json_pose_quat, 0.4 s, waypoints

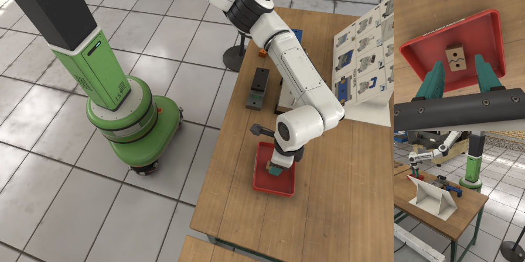R 854 -194 874, 1 0 -100, -5 100 0, 52. Base. Camera 796 -507 1561, -27 40 -87, 90 43 -8
{"arm": {"position": [0.854, -0.194, 0.874], "rotation": [0.005, -0.028, 1.000, 0.000], "gripper": 0.052}, "base": [0.000, 0.000, 0.000]}

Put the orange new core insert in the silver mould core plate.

{"arm": {"position": [0.804, -0.059, 0.917], "rotation": [0.002, 0.210, 0.978, 0.003]}}
